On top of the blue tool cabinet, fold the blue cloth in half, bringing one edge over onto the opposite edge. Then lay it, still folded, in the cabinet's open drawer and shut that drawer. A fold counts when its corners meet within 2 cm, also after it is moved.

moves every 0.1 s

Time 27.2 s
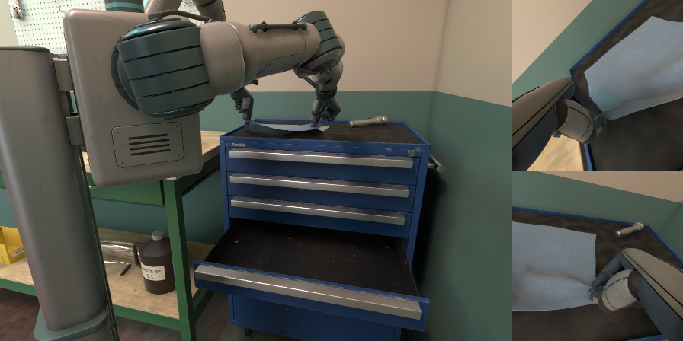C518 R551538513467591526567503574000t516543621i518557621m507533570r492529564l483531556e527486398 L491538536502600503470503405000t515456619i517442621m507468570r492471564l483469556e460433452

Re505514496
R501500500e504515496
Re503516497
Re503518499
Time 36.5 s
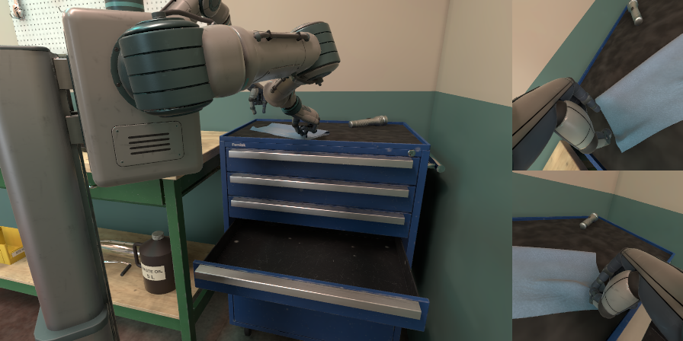C518 R542547512499588547597488523000t516540618i517555620m506534582r492530574l483531565e526489399 L502532566500600500426500433017t515478622i515427623m506464587r491468578l481467570e465447477

R500500500t499485504m500503504
Rm500501502r500501501l500501502
Rm500501502l500501502
Rl500501502
hold
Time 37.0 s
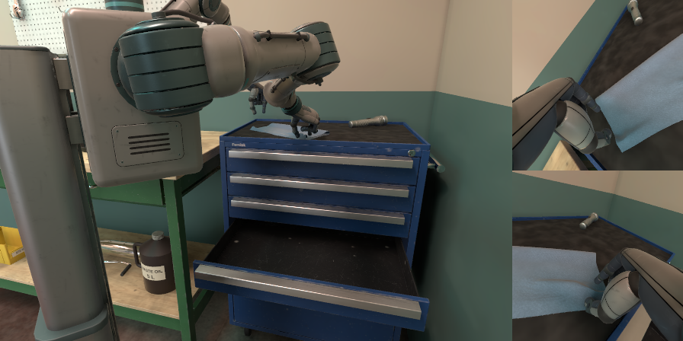C518 R542547512499589547597488523012t515525622i515569623m506536586r492532578l482532569e526489399 L502532566500600500426500433017t515478622i515427623m506464587r491468578l481467570e465447477

R499502499
R498504499l500500501
R499504499
R499504499
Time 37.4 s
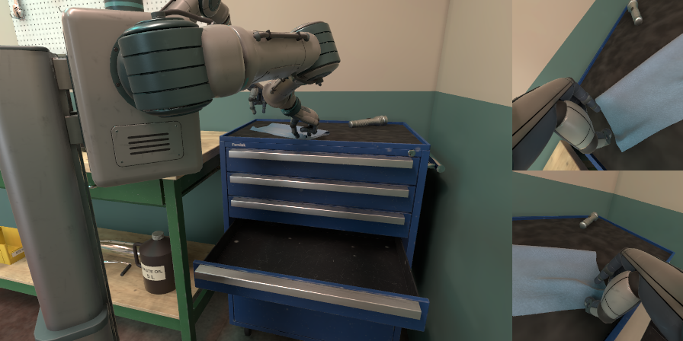C518 R542547512499588547597488523011t516526621i515570623m506536587r492532578l482532570e527489399 L502532566500600500426500433017t515478622i515427623m506464587r491468578l481467570e465447477

R500503500
Rt498498501
Rt498497501
hold
Rt497497501
R500503500500500499500
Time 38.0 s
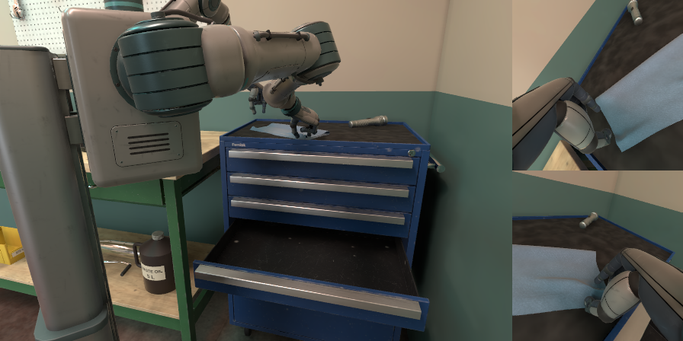C518 R542547512499588547597488523011t516526622i515570623m506536587r492532578l482532570e527489399 L502532566500600500426500433017t515478622i515427623m506464587r491468578l481467570e465447477

Rt497496501
hold
Rt497499501i500497500
Rt498503500i501493499
R500503501t499503500
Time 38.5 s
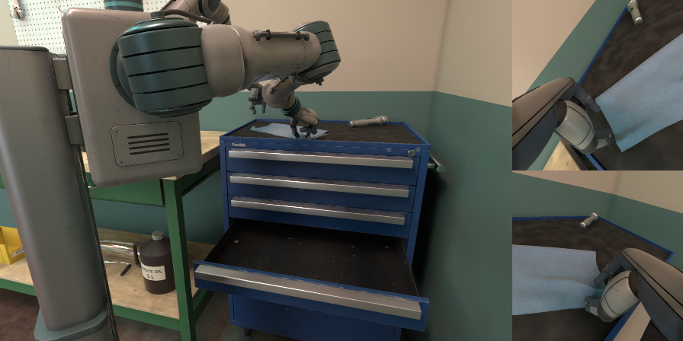C518 R541547512500588547597488523008t516528622i515565623m506536587r492532578l482532570e527489399 L502532566500600500426500433017t515478622i515427623m506464587r491468578l481467570e465447477

Rt499504500
Rt499504500i499500500
Ri500502500
R501502500t498503500i499506501
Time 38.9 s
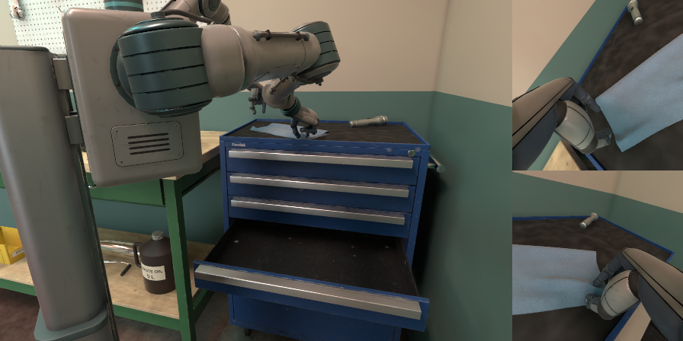C518 R541547512500588547597488523004t517531622i516564622m506536587r492532578l482532570e527489399 L502532566500600500426500433017t515478622i515427623m506464587r491468578l481467570e465447477

Rt498504500
Rt498504500
Rt499504500i500502500
Rt499503500
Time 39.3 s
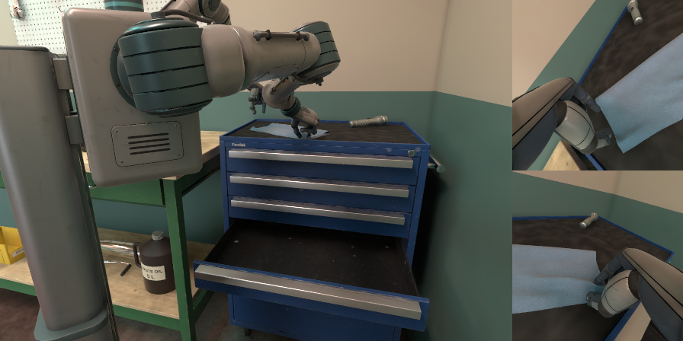C518 R541547512500588547597488523002t516536622i515569623m506536587r492532578l482532570e527489399 L502532566500600500426500433017t515478622i515427623m506464587r491468578l481467570e465447477

Rt499503500
hold
Rt498503500
hold
Rt498502500
R500502500t499503500
hold
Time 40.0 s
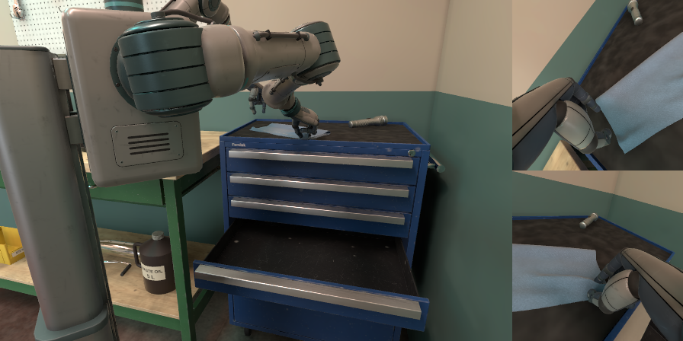C518 R541548512500588547596488523000t517540622i515569623m506536587r492532578l482532570e527489399 L502532566500600500426500433017t515478622i515427623m506464587r491468578l481467570e465447477

hold
Rt498503500
R501502501
Rt498500500i500497500
R501503501t500510495i502484497m500499497r500499498l500500499
Rt501521489i504473493m500498496r500499496l501499496
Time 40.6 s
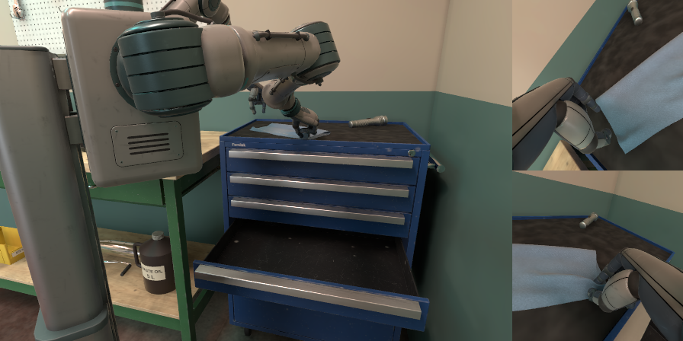C518 R541548512500588547596488523000t517544621i516561622m506537586r492532578l482532569e527489399 L502532566500600500426500433017t515478622i515427623m506464587r491468578l481467570e465447477

Rt502526485i505470490m500498496
Rt501522488i504479492m500498496r500499496l502499496
Rt502525486i505476490m500498496r500499496l502500496
R500501500t502526486i505475489m500498496r500499496
Rt501521490i504479493m501498496r500499496l501499496
R500502500t500514494i502487496m501498496r500499496l500499496
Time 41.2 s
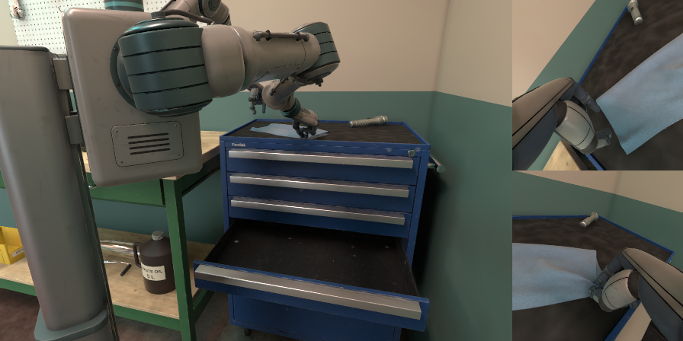C518 R541548512500588547596488523000t517546620i516559622m506536583r492530571l484531562e526489399 L502532566500600500426500433017t515478622i515427623m506464587r491468578l481467570e465447477

Rt501517492i503483494m501498496r500499496
Rt501522490i504479492r500499496l500500497
Rt501524488i504476491m500499496r500499496
Rt502527486i505473489r500500496l500501498
Rt502526485i505472488r500500496
Rt502526485m500499496
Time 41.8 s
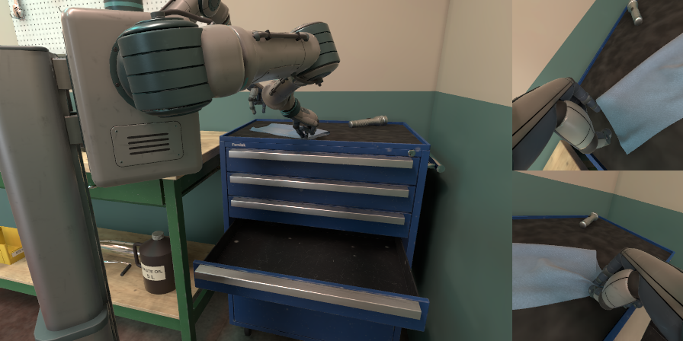C518 R541548512500588547596488523000t518547621i517560622m506536581r492529565l483531557e526489399 L502532566500600500426500433017t515478622i515427623m506464587r491468578l481467570e465447477

Ri505471488r500500497
Rm501499496
Rm501499496
Rm501499496
Rm500499496
R501500500m500499496
R502497501499499502500m500499496
R503493502499498504500i505472489m500499496
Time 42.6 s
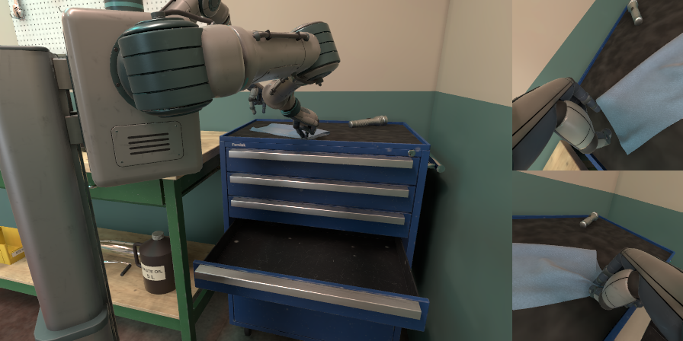C518 R541548512499589546596489524000t517547621i516560622m506536577r492529564l483531556e527489399 L502532566500600500426500433017t515478622i515427623m506464587r491468578l481467570e465447477

R505487503499498505500t501517491i504480493l501500500
R507482505500498503500t500511495i502487496
R507483507500499502500m501499498
R506486507m501498498
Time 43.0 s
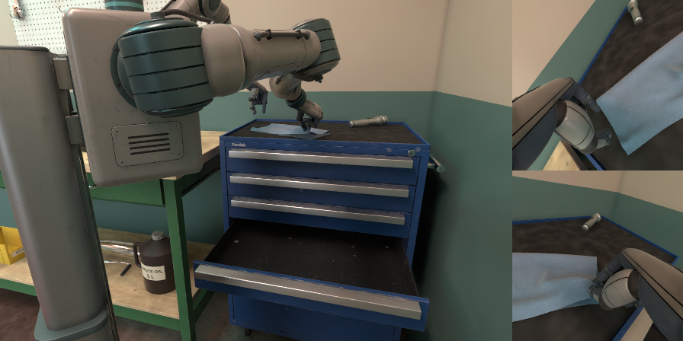C518 R544541514493589545596494526000t517547621i517561622m506535574r492529564l483531556e526488399 L502532566500600500426500433017t515478622i515427623m506464587r491468578l481467570e465447477

R503492505
Rm500499498
Rm500499497l500500501
R501500499
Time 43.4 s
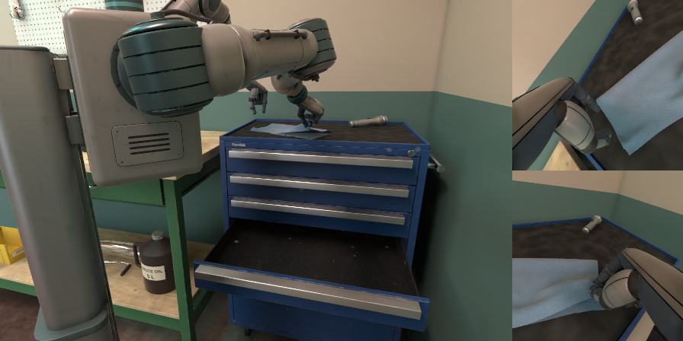C518 R544539515493589545596494526000t517547621i516561622m507534572r492529564l483531556e525487400 L502532566500600500426500433017t515478622i515427623m506464587r491468578l481467570e465447477

Lt500498500i500504500
Rm500499498 L498505498502499499500t501497499i501507499r500500499l501500500
L495511494503497497500t500499500i500503500
L493517490505495494500t500498500
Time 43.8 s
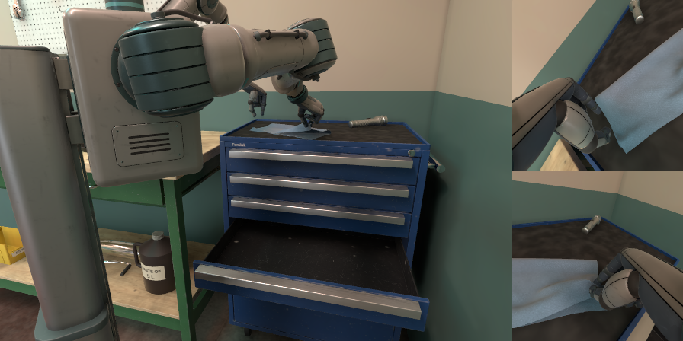C518 R545539515493589545596494526000t517547621i516561622m507534572r492529564l483531556e525487400 L501535565503600503428505431012t515476622i515432623m506464587r491468578l482468570e463445477

L491520489506494493500
L491521489505495495500
L494518492503497498500
L498515496
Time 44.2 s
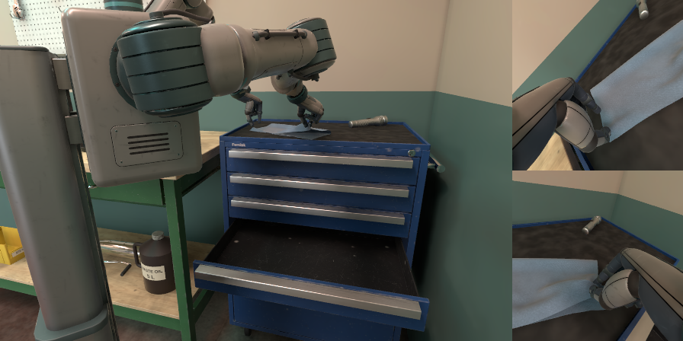C518 R544539515493589545596494526000t517547621i516561622m507534572r492529564l483531556e525487400 L498543561509599510433513427012t515474622i515431623m506464587r491468578l482468570e452442481

R501500500 L500512499501500500500
L500509500
hold
hold
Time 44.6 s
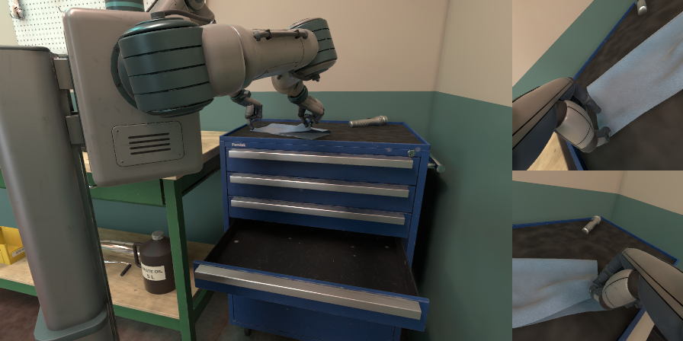C518 R545539515493589545596494526000t517547621i516561622m507534572r492529564l483531556e525487400 L498546561509599510433514427012t515474622i515431623m506464587r491468578l482468570e453443482

hold
hold
L501502500
L501504500
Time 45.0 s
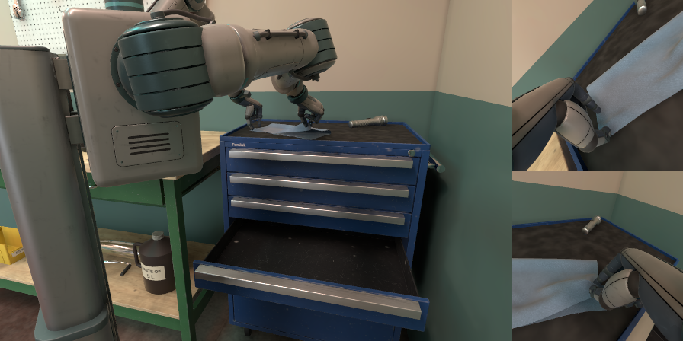C518 R545539515493589545596494526000t517547621i516561622m507534572r492529564l483531556e525487400 L498547561509599511433514427012t515474622i515431623m506464587r491468578l482468570e453443482

L500505500
L500504500
hold
L501503501t500501501
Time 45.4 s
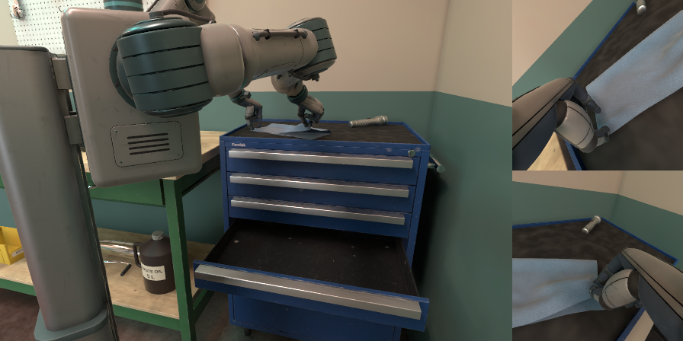C518 R544539515493589546596494526000t517547621i516561622m507534572r492529564l483531556e525487400 L498547560509599511433514427011t515473621i515431623m506464587r491468578l482468570e454444482

L500502501
Lt501501501
Lt501502501
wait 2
Lt500497501i501507499
hold
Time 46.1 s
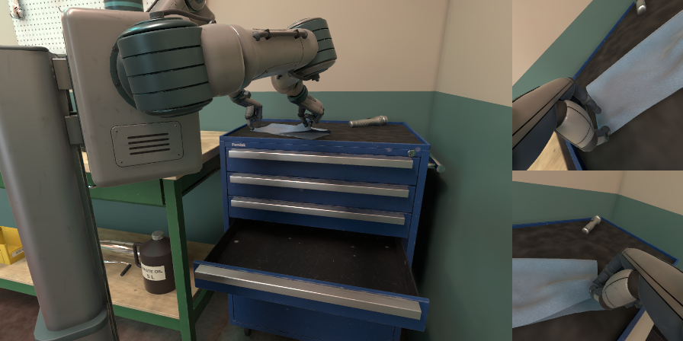C518 R545539515493589545596494526000t517547621i516561622m507534572r492529564l483531556e525487400 L498547560509599511433514427008t515472622i515434623m506464587r491468578l482468570e453444482

L501503501t500496500
Lt500495500i500501500
Lt501495500i500499501
L500502501
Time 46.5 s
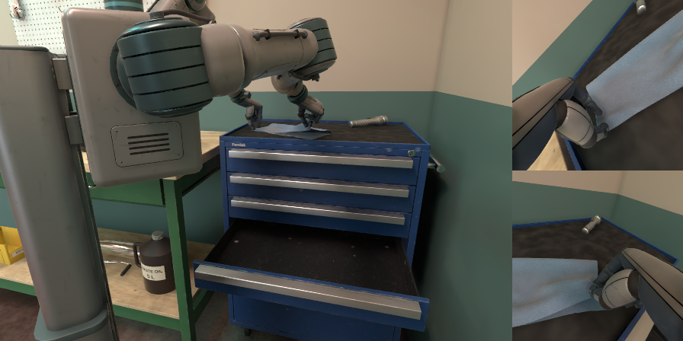C518 R545539515493589545596494526000t517547621i516561622m507534572r492529564l483531556e525487400 L498547560509599511433514427001t515466622i516436622m506464587r491468578l482468570e454444482

Lt500496500i500502500
Lt500497500i500504499
Lt500497500i501505499
Lt500497500
Lt500497500i500497500
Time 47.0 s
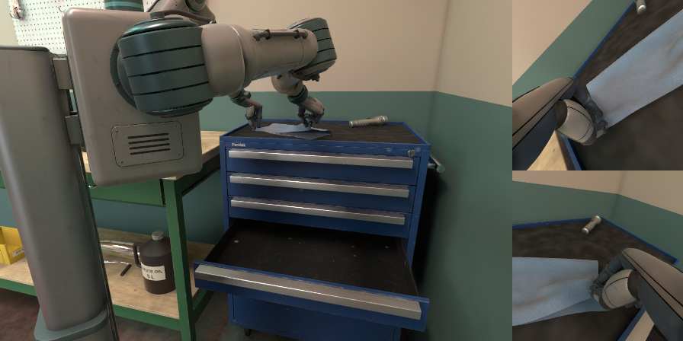C518 R545539515493589545596494526000t517547621i516561622m507534572r492529564l483531556e525487400 L498547560509599511433514427000t515462622i516441622m506464587r491468578l482468570e454444482

Lt500497500i499496501
Lt500497500i499495501
Lt500496500i499497501
Li500501500
L501502501t500496500i501504499
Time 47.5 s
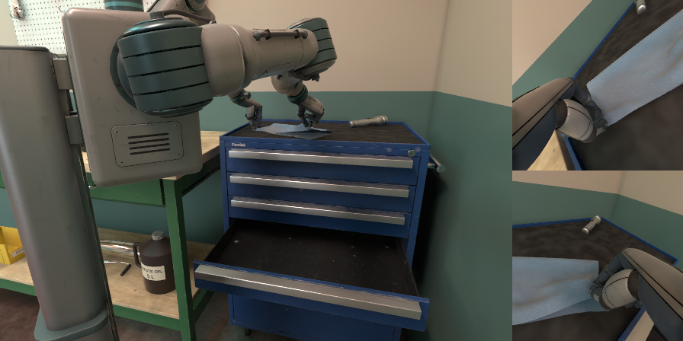C518 R545539515493589545596494526000t517547621i516561622m507534572r492529564l483531556e525487400 L498547560509599511433514427000t515459622i515436623m506463587r491468578l482468570e454444482

Lt500495500i501505499
hold
Li499497501
Lt500494499
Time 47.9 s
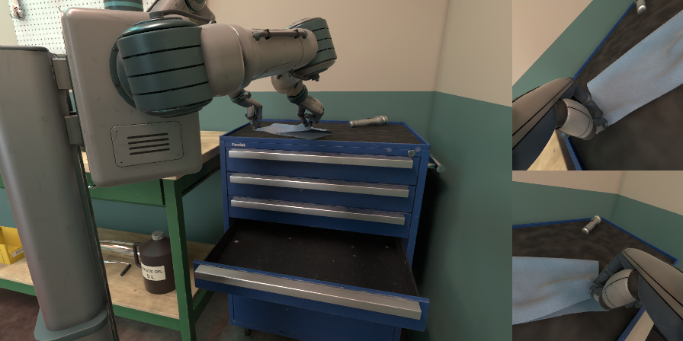C518 R544539515493589545596494526000t517547621i516561622m507534572r492529564l483531556e525487400 L498547560509599511433514427000t515458623i516438622m506462587r491468578l482468570e454444482

hold
Li500502500
L500502501i501504499
Li501505499
Lt499496498
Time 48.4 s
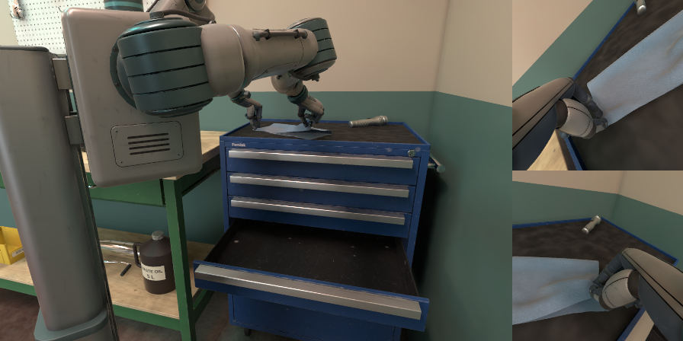C518 R545539515493589545596494526000t517547621i516561622m507534572r492529564l483531556e525487400 L498547561509599511433514427000t516458623i516441622m506462588r491468578l482468570e454444482

Lt499498499i499496501
L501503501
Lt499499499i499497501
Li500503500
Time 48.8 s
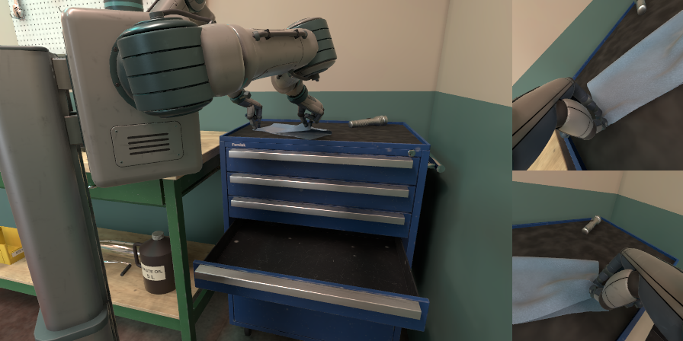C518 R545539515493589545596494526000t517547621i516561622m507534572r492529564l483531556e525487400 L498547561509599511433514427000t516458623i516437622m506462587r491468578l482468570e454444482

Li501504499
Lt499499499i501505499
hold
Lt499500500i499496501
hold
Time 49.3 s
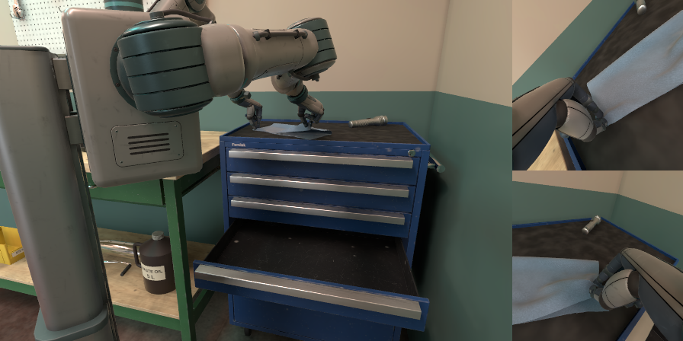C518 R545539515493589545596494526000t517547621i516561622m507534572r492529564l483531556e525487400 L498547561509599511433514427000t516459622i516441622m506463587r491468578l482468570e454444482

Li500501500
Lt499500500
hold
Li501504499
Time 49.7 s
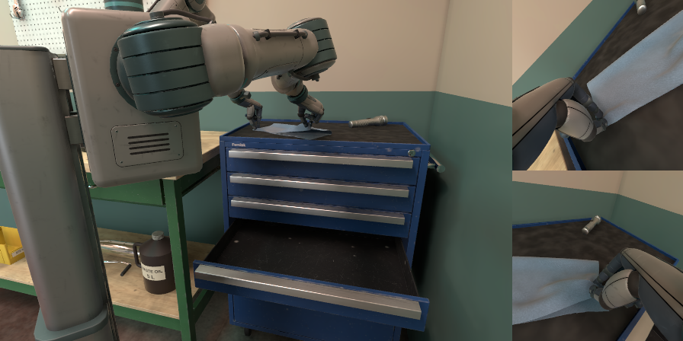C518 R545539515493589545596494526000t517547621i516561622m507534572r492529564l483531556e525487400 L498547561509599511433514427000t516459622i517443621m506463587r491468578l482468570e454444482

Li501504499
hold
Li500501500
R501498502500499499500 L500502500
R503492507500498497500 Li500502500
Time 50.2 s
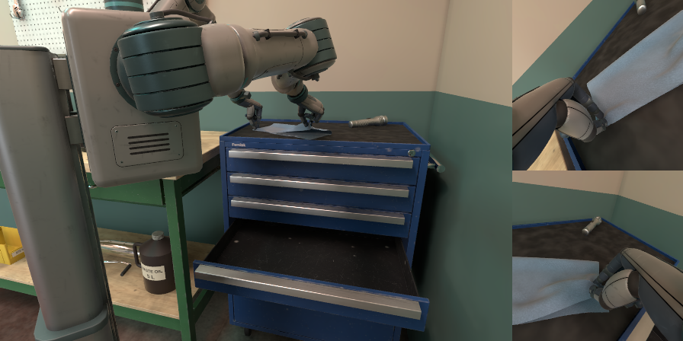C518 R545538516493589545596493527000t517547621i516561622m507534572r492529564l483531556e525487400 L498547561509599511433514427000t515459622i517444621m506463587r491468578l482468570e454444482

R505485513501496496500 Li500504499
R506482517503495495500
R508484517504495494500 Li501504499
R508491514505496494500l501500501 Li501504499
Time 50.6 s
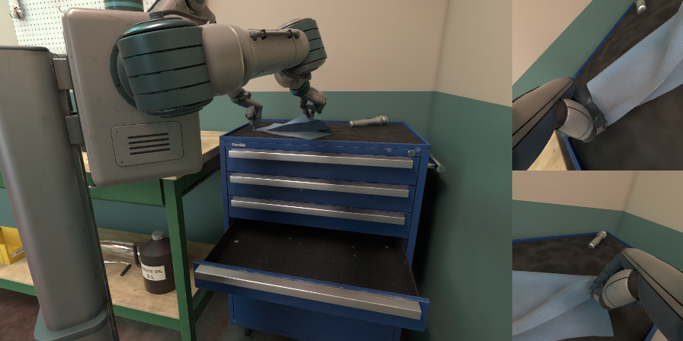C518 R548531522497587549593485533000t517547621i516561622m507534572r492529564l483531556e521487403 L498547561509599511433514427000t515459622i517447620m506463587r491468578l482468570e454444482

R505500507504498497500t501514493i503483495e500506501 Li501504499
R499509496500500502500t501516492i503481494e506505496 Li500504499
R495514487496503506500t500511495i502486496e508502493 Lt500492496i501508497m500501499
R494516485495503507500 Lt502481491i503518492m500502496r500501496l501501497
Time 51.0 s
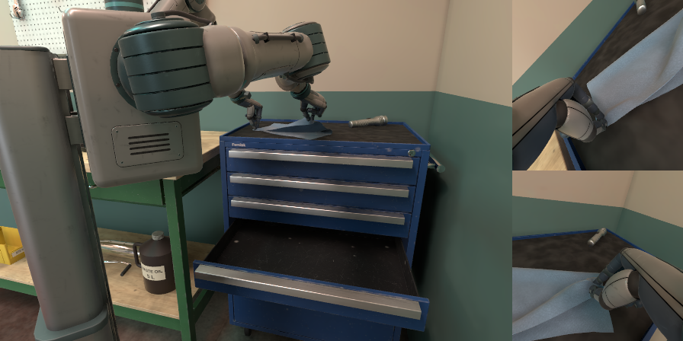C518 R547535520495588548594489532000t517547621i516561622m507534572r492529564l483531556e523488402 L498547561509599511433514427000t515459622i517448620m506463587r491468578l482468570e454444482

R495516488496502506500 Lt504471484i506527485
R496517490497502505500 Lm501502496r500501496l502501496
R497516492498501505500 Lm501502496r500501496l502500496
R497515493498501505500 Lm501502496r500501496l502500496
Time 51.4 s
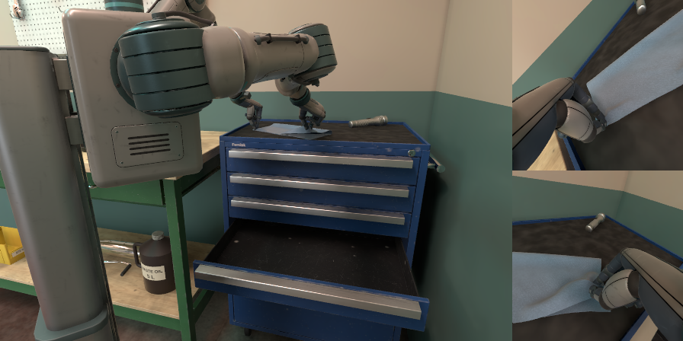C518 R545542515489589544595497530000t517547621i516561622m507534572r492529564l483531556e526489400 L499548560509599511433514427000t515458622i518451619m506464584r492470573l483469565e454444482

R498512495498501504500 Lm500502496r500501496l501501496
Lm500502496r500501496l501501496
Lm500502496r500501496l500501496
R500500500 Lm500502496r500501496
Lr500501496l500500498
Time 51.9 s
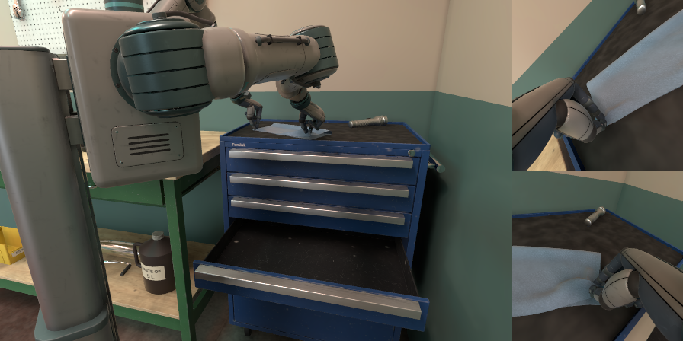C518 R545545514487589543595500530000t517547621i516561622m507534572r492529564l483531556e526490399 L499548560509599511433514427000t515458622i518451619m506465582r492471568l483470559e454444482

Lm500501496r500500496l501499498
Lm501501496r500500496
Lm501501496
R501494504501499498500 Lm501501496r500500497
R503485509502499495500 Lm500501496
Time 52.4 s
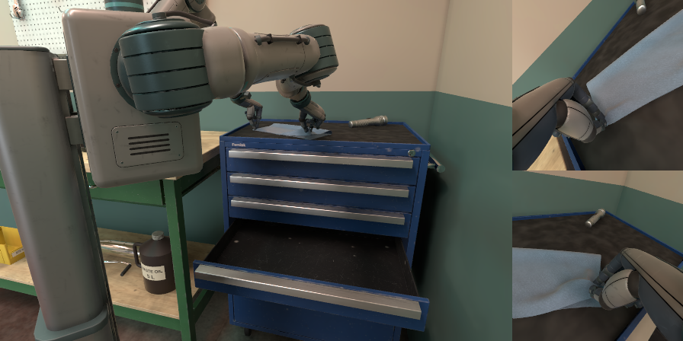C518 R545543515488589544595498530000t517547621i516561622m507534572r492529564l483531556e526490399 L499548560509599511433514427000t515458622i518451619m507465578r492471565l483469557e454444482

R505476515502499493500e490497510 Lm500501496
R507472518503499492500 Lm500501496
R508476519506497492500t500512495 Lm500501496
R509483518508496492500t500511495 Lm500501496
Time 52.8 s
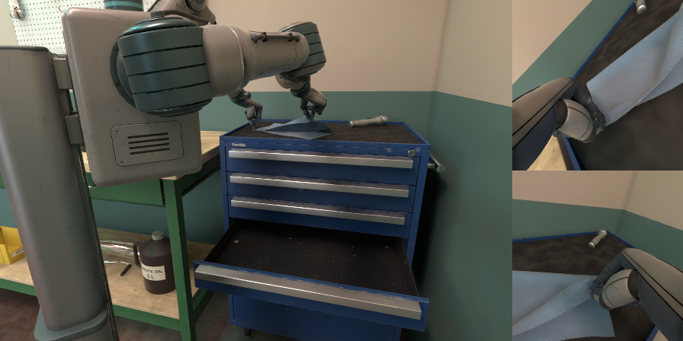C518 R548532523497587550593485533000t517547621i516561622m507534572r492529564l483531556e521488403 L498548560509599511433514427000t514458621i518451619m507466573r492471564l483469557e454444482

R509490515508496493500t500513494i502484495
R506494511507497495500t501516492i503481494 Lm500501497
R503497506t501517491i503480493
R501499503t500511495i502487496
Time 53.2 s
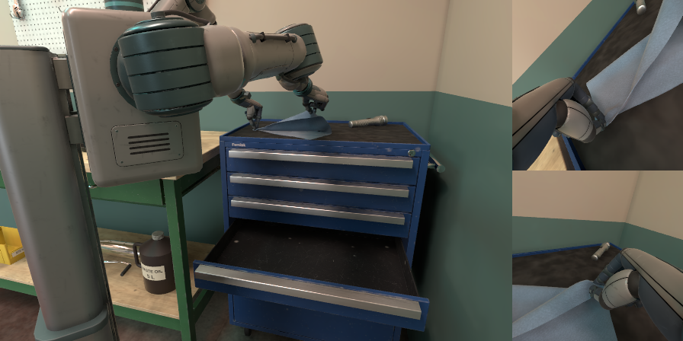C518 R550529527500583556591477535000t517547621i516561622m507534572r492529564l483531556e520489405 L498548560509599511433514427000t514458621i518451619m507467571r492471564l483469557e454444482

R500500501501500500500
hold
hold
R501500501
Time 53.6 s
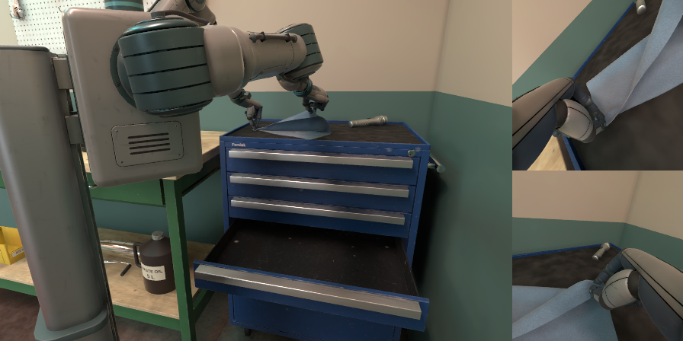C518 R550529527500582557591477534000t517547620i516561622m507534572r492529564l483531556e520489404 L498548560509599511433514427000t514458621i518451619m507467571r492471564l483469557e454444482

hold
hold
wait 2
R499505497498501502500
R498510493495502504500
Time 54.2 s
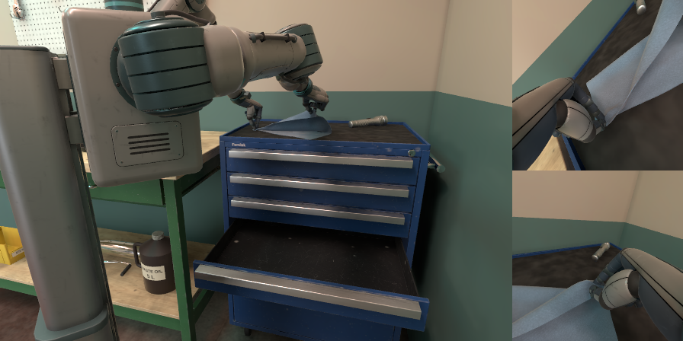C518 R550530527499583556591478534000t517547620i516561622m507534572r492529564l483531556e520489405 L498548560509599511433514427000t514458621i518451619m507467571r492471564l483469557e454444482

R497514489493503506500
R497517487492504508500
R497517488493503507500
R498515490495502506500
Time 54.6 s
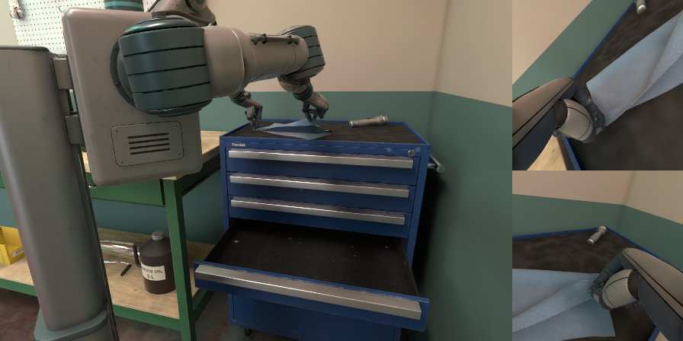C518 R549536521493588547594490531000t517547620i516561622m507534572r492529564l483531556e521489404 L498548560509599511433514427000t514458621i518451619m507467571r492471564l483469557e454444482

R499515491496502505500e505508496
R499516492498501505500 L500501501
R499515494499500504500 L500497501
R499512495499501503500 L500493501i505524487
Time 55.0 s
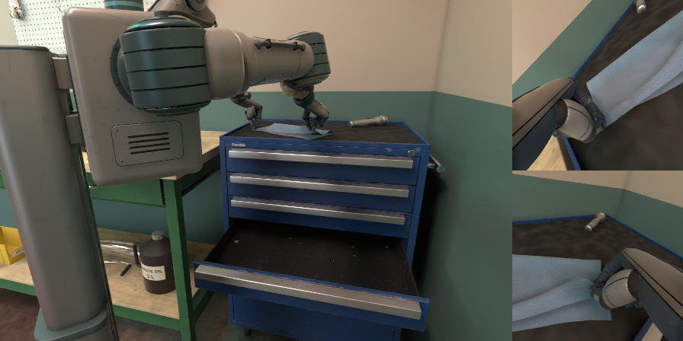C518 R548543518488589544595498530000t517547620i516561622m507534572r492529564l483531556e524492402 L498547561509599510433514427000t514458621i518451619m507467571r492471564l483469557e454444482

R499507497499501502500t499502498i501492498m500499501r499500503l501500503 Lt504483491i503514494m500500502r499500502l500500502
Rt499487501i500503500m500500508r499501509l500500505 Lt502503498i499493501m500499509r499500503l500500506
Rt498477502i499510501m500502513r499501508l499501512 Lt501518501i497479504m500498513r499499509l499499512
Rt498476501i499513501l500501508 Lt501519501i498478503m500499508l500499508
